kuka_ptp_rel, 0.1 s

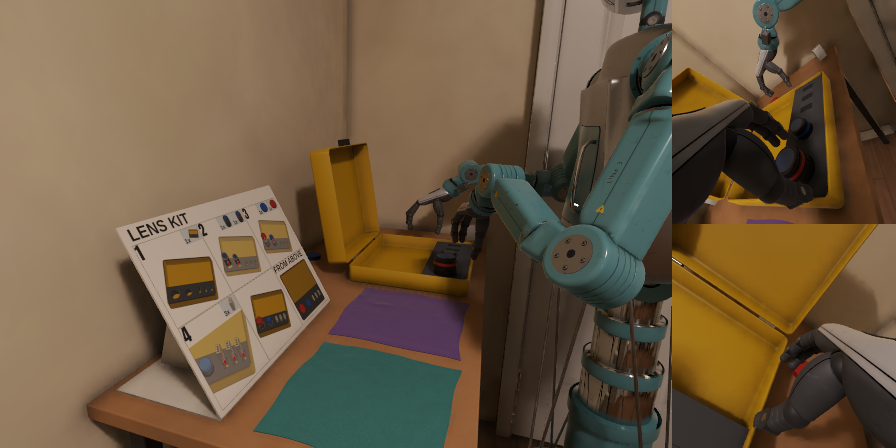R joints 8 36 -7 103 32 -57 20, 491 -325 77, 10 16 -98, 99 -5 9, 72, tips 15 3 124, 21 90 125, 4 90 125. L joints 24 26 -55 125 27 -63 5, 339 -16 123, 11 -16 -98, -48 86 -19, 66, tips 15 -7 124, 21 -87 125, 4 -87 125. Torso joints 358. Base. Camera 287 969 407, 35 -90 -24, -93 -36 0

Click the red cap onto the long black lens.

R: PTP_REL {A1 0.06, A2 -0.02, A3 -0.03, A4 -0.06, A5 -0.01, A6 -0.01, A7 -0.01}
R: GRIP(72.4)
L: PTP_REL {A1 0.02, A2 0.00, A3 0.01, A4 -0.05, A5 0.06, A6 0.03, A7 -0.02}
L: GRIP(65.2)
SET_base({forward -2.2, left -8.2, turn_left 0.52})
